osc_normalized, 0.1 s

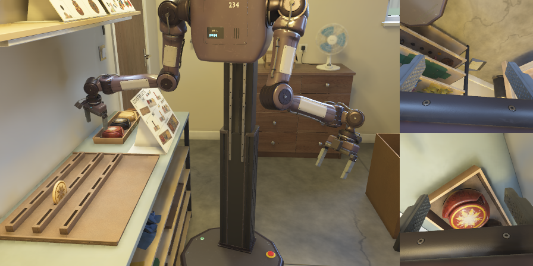R 50 -681 121, -20 -17 -96, -16 -96 21, 102. L 86 411 70, 35 -29 -89, 64 77 0, 110. Base. Camera 1356 375 696, -87 -34 -37, -36 93 -2

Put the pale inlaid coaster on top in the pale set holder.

[0.136, 0.070, 0.027, -0.030, -0.059, -0.069, -0.85, 0.000, 0.000, 0.000, 0.000, 0.000, 0.000, -1.00, 0.000, 0.000, 0.000]
